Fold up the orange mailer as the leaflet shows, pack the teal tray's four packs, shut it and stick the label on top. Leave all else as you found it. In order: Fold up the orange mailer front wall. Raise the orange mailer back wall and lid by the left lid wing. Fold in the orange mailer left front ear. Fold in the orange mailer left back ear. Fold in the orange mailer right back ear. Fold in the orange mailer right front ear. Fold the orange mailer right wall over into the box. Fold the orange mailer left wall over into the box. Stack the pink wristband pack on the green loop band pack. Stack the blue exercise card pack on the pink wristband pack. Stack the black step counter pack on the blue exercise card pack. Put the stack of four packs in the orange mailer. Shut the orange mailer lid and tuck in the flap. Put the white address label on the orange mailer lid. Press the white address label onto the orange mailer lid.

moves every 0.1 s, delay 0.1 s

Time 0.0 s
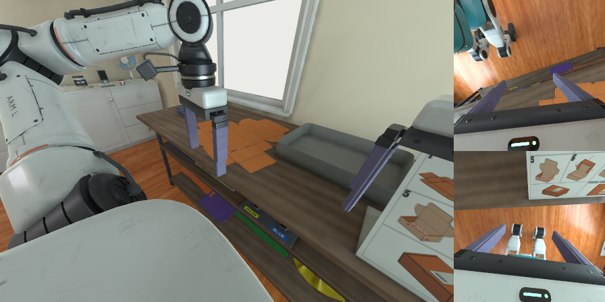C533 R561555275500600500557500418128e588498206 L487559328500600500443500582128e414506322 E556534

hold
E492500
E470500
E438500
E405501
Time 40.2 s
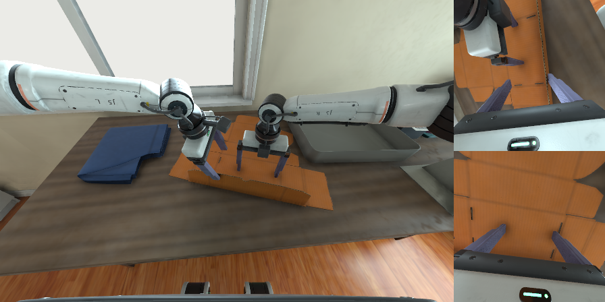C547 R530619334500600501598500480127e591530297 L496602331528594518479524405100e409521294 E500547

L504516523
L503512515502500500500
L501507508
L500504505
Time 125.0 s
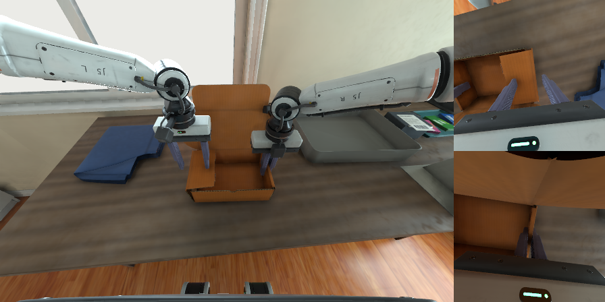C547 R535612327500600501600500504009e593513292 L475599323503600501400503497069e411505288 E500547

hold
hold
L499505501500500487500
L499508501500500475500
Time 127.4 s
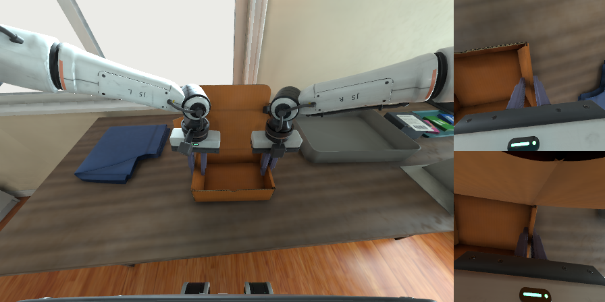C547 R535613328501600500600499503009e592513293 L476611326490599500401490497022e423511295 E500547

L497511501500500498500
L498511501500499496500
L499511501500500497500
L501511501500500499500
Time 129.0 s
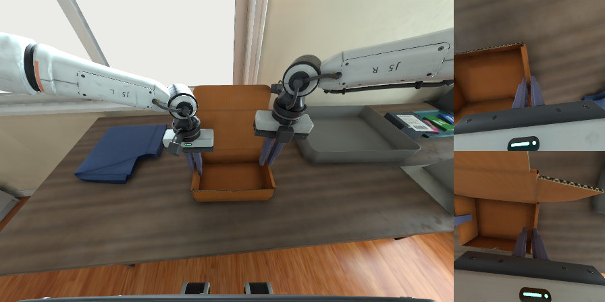C547 R530594325489599503599511496006e599506286 L475611326499600500400499497008e417511293 E500547

R448497477505519530500e520504486
R460501487505513521500
R467503494505510516500
R469504494504509515500
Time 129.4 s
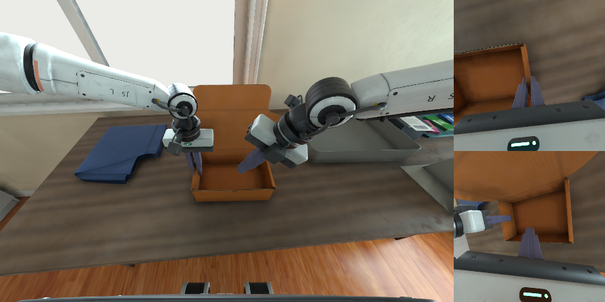C547 R509591315454587519582550473000e607506280 L475611326499600500400499497008e417511293 E500547

R467504492504509515500e497524514
R463505494505509514500e497545522
R460505498506510514500e490556526
R458505500506510514500e480559526
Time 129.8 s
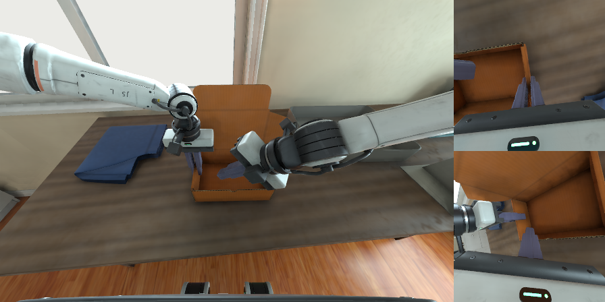C547 R494593312440573532566568468000e605516286 L475611326499600500400499497008e417511293 E500547

R460503500505508511500e471545523
R464503501
R476503502
R491502502
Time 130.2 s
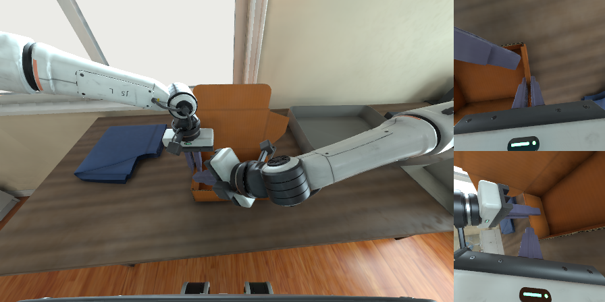C547 R477594311434562543552579466000e593533297 L475610326499600500400499497008e417510293 E500547

hold
hold
hold
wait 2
R501502502
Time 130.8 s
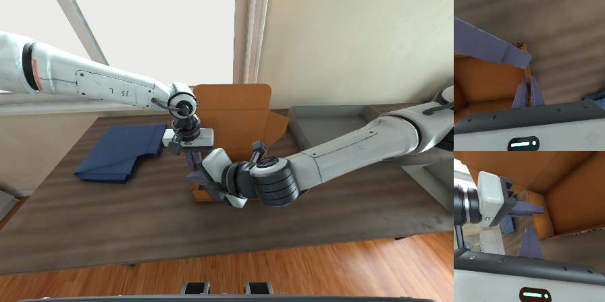C547 R475594311434562543552579467000e591534298 L475610326499600500400499497008e417510293 E500547

hold
hold
hold
R500506501 L501511501500500499507
R500512501
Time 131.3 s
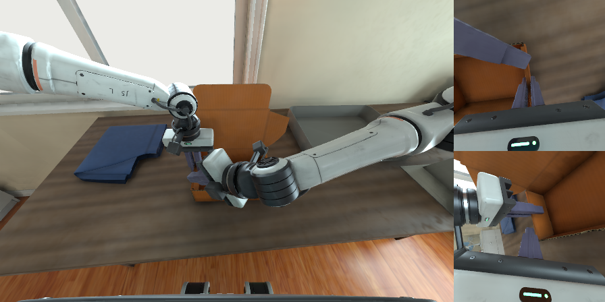C547 R475594311434562543552579467000e591534297 L475610326499600500400499497008e417510293 E500547

R501515501
R502516500
R503519500
R504523499 L501511501499500499507
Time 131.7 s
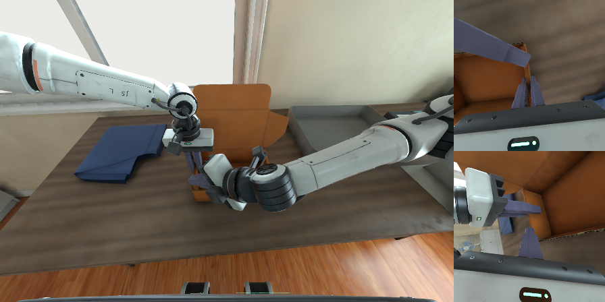C547 R475598311433560544551580468000e591539298 L475610326499600501400499497009e417511293 E500547

R505526499
R505529498
Re495504502
R504527499
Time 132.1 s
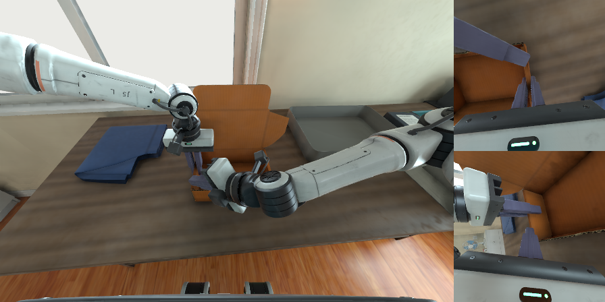C547 R475598311431556546548583471000e593543297 L475611327499600501400499497009e417511294 E500547

R503518500
R501508501
R500498501
R504490502
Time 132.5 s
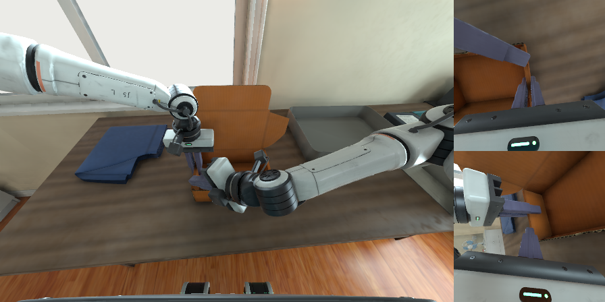C547 R475598311432558545549581468000e592541297 L475611326499600501400499497009e417511294 E500547

R525485504498499497500e523471488
R546487505498497495512e543464475
R545494506497493491500e534456474
R533499508496490488500e512447480
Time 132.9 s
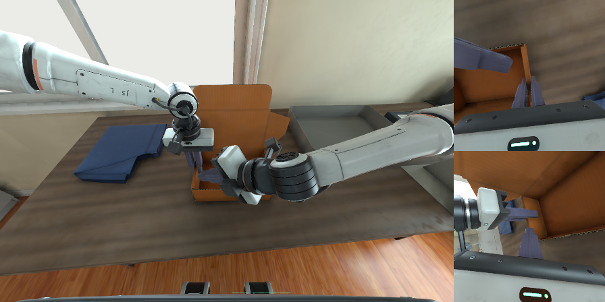C547 R486593312435564542554577467000e601529292 L475610326499600500400499497009e417510293 E500547

R526500510496489486500e496443484
R526499511496490485512e492449485
R526499513496490485500e494471490
R525500513495488484500e499496498
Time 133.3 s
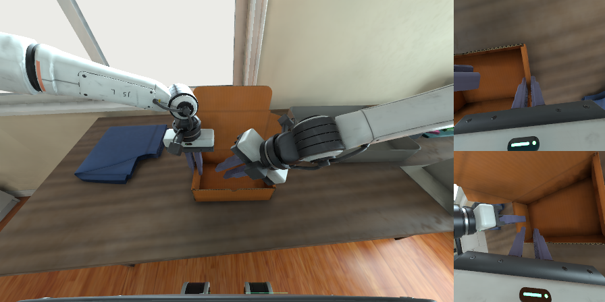C547 R499593315444577529573563473024e603508284 L475611326499600500400499497009e417511294 E500547

R525501511494487483500e503511504
R525502509494487483500e498510507
R531502512494486481510
R544501517493482474500
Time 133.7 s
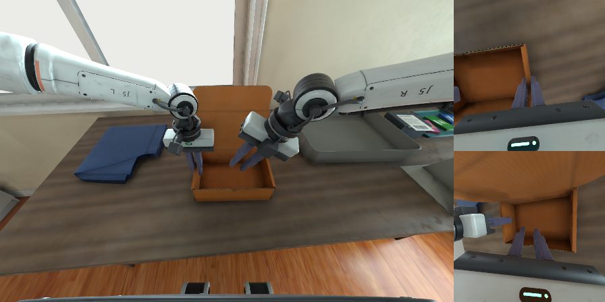C547 R510592320460591514589542484024e603509284 L475611326499600500400499497009e417511293 E500547

R553505519493482472500
R551516516496489477500e483497508
R541530511499497484500
R522539507500500492500
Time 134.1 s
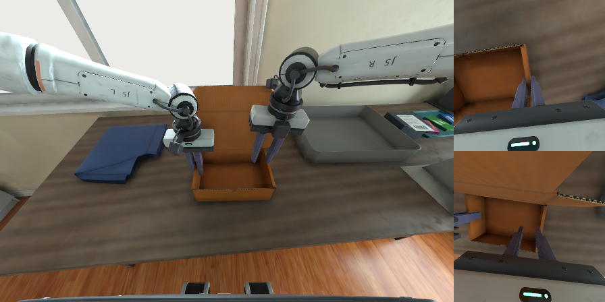C547 R530595327493600500600507503034e596508288 L475611326499600500400499497009e417511293 E500547

R507541503500500497497
R501535502
R500526501
R500517501
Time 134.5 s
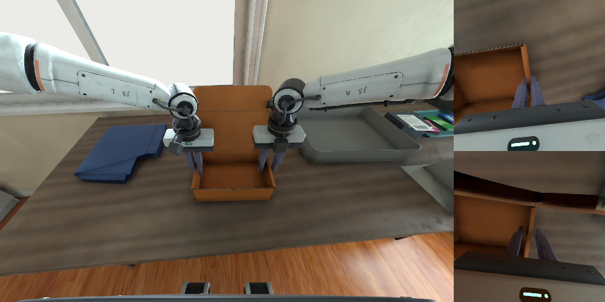C547 R535610328500600500600500503034e594514292 L475611326499600500400499497009e417511293 E500547

R499509501
R500504501500500500497
hold
R500501501500500500497
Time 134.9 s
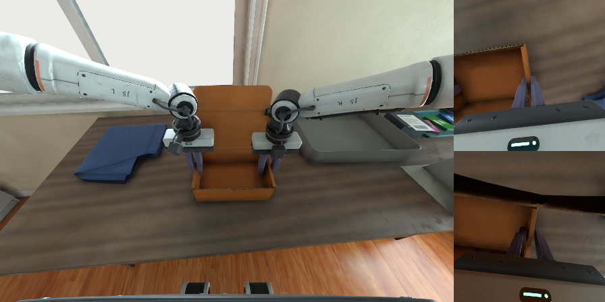C547 R535615328500600500600500503028e594516293 L475611326499600500400499497009e417511293 E500547

hold
R500501502500500500497
hold
R500501501500500500497
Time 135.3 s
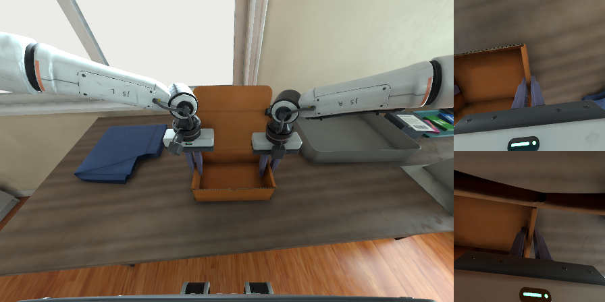C547 R535615328500600500600500503022e594516293 L475611326499600500400499497009e417511293 E500547

hold
R500501501500500500497
hold
R500501501499500500497
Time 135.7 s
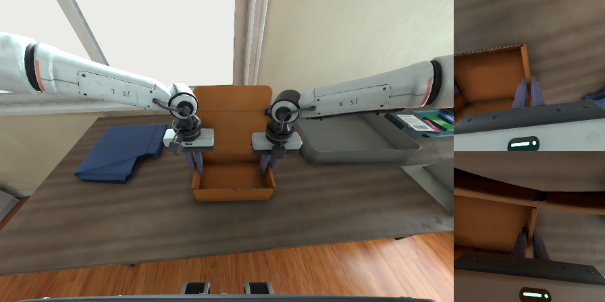C547 R535615328500600501600500503016e594516293 L475611326499600500400499497009e417511293 E500547

hold
R500501501500500500497
hold
R500501501500500500497 L500508500500499499500
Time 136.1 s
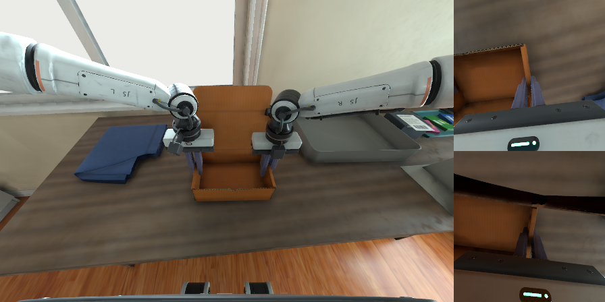C547 R535615328500600500600500503010e594516293 L475611326499600500400499497010e417511293 E500547

R500500501500500500512 L500506500500499499513
R501498501 L502506501
R501495501500500500521e500493498 L503504501499500499520
R501492501 L502500501
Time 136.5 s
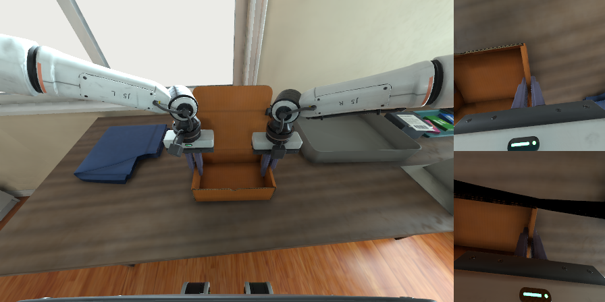C547 R536614328500600500600500503013e594516293 L475612326500600500400500496010e417511293 E500547

R500482501 L500487500500500500523
R500458500 L500459500
R502441496500505500508 L497441496500497500505e490471483
R507444487500514500500 L490443488500489499500e485469478
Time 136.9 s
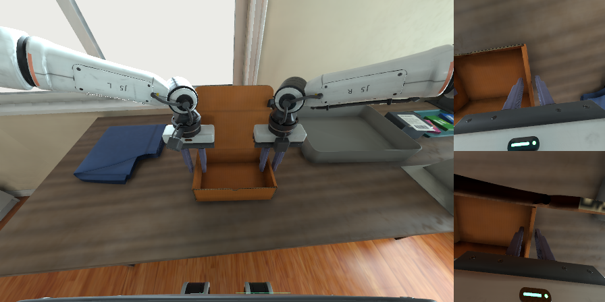C547 R536604328500600500600500503030e595511290 L476604326500600500400500497033e416508291 E500547

R512457476499525500509 L480456479500477500510
R517471465499537500500e522477471 L469471468499464500500
R522482458499545500509e525480466 L462482460499456500509
R524487455499549500500e527484463 L459487456499453500500e457494460
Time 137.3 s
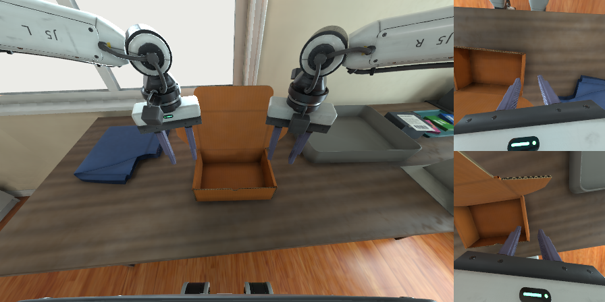C547 R541585319500600501595500468047e603500279 L468585317500600501407500464048e406496279 E500547

R522491458499545500504e526494467 L463490459499456500503e458504464
R516494469499533500500e520501477 L473494470499467500500e468509474
R510497482499521499500e513505488 L484497482499480501500e481510486
R505500493 L492500493e492506496
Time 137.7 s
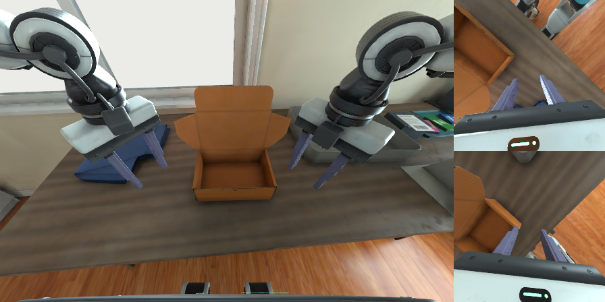C547 R550580302499600501558501418060e614496265 L453580301501600501444502417060e389496264 E500547

R501501498499502500500 L497501499499498501500
hold
hold
hold
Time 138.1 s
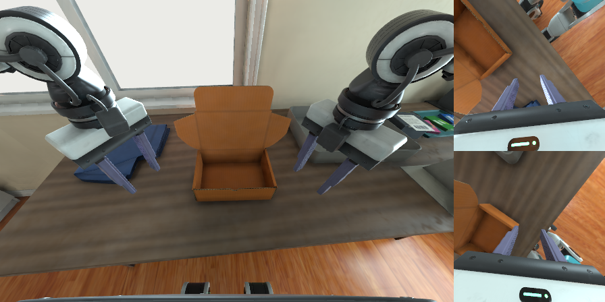C547 R551580300500600501550501414060e616497264 L451580299500600500451500413060e387497263 E500547

hold
R500499499 L500500499
L499500499
hold
hold
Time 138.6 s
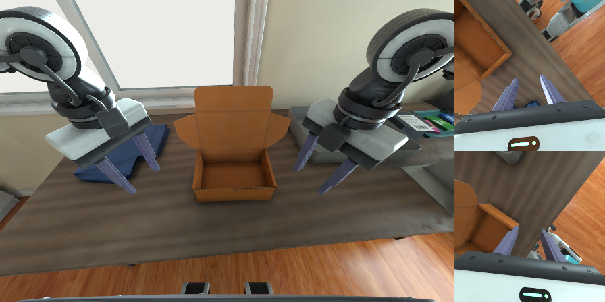C547 R551580300500600500551500414060e616497264 L451580299500600500451500413060e387497263 E500547

hold
R500499500 L500499500
R500493500e499493501 L500493500e500494500
R500485500e499485501 L500485500e500485500
R500478500e499479501 L500479500e500479499
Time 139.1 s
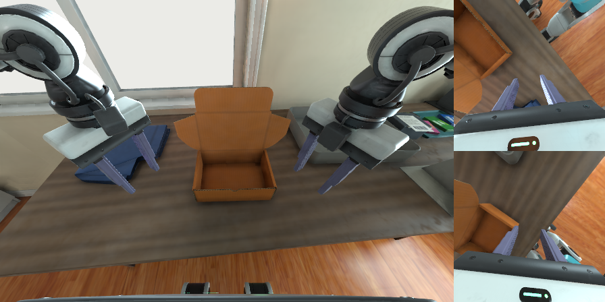C547 R551579300500600500551500414060e616498264 L451579299500600500451500413060e387498262 E500547

R500475500e499478500 L500475500e500478499
R500475500e499478499 L500474500e500478499
R500478500e499479500 L500478500e500479499
R500481500e499480501 L501481500e500480500
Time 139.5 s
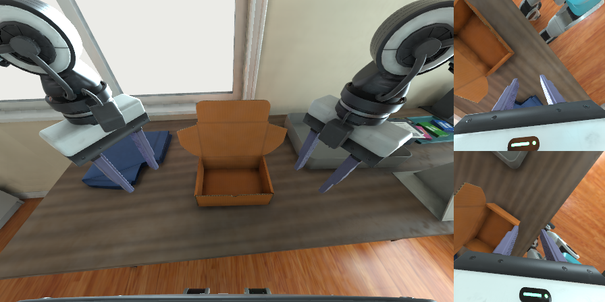C547 R551578300500600500551501414060e616498264 L451577299500600500451500413060e387498262 E500547

R500482500e500481501 L501482500e500480501
R500487500e500481502 L500486500e500481501
R500494500 Le500489501
hold
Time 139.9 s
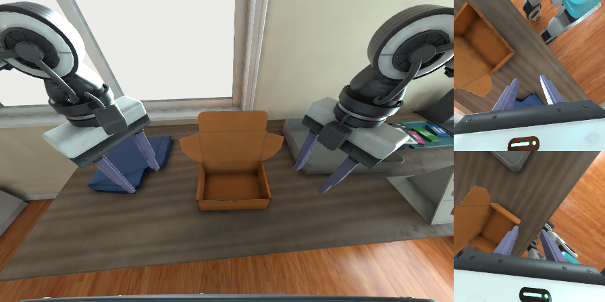C547 R551579300500600501551500414060e615498264 L451579299500600500451500413060e387498262 E500547

R500500500
hold
hold
hold
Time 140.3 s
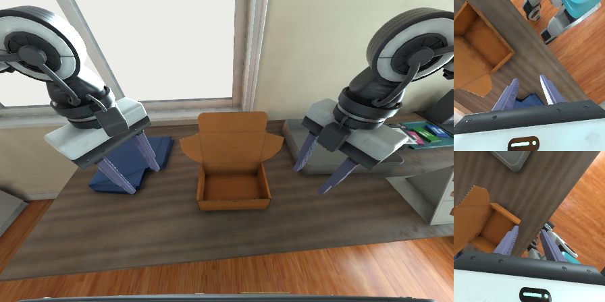C547 R551579300500600500551500414060e615497264 L451579299500600500451500413060e387497263 E500547

B499500497
B498500490
B496500482
B494500475
R501500499 B492500469
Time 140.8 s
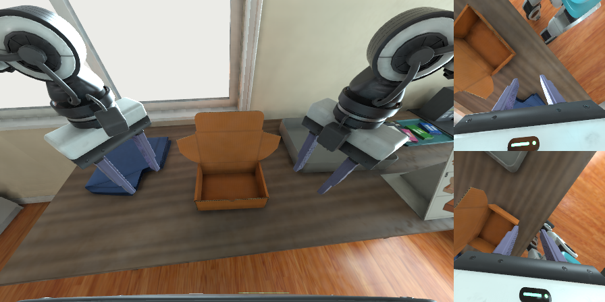C547 R551579300500600500551500414060e616497264 L451579299500600500451500413060e387497262 E500547

B491500462
L501500500 B489501455
B488501449
B487501444
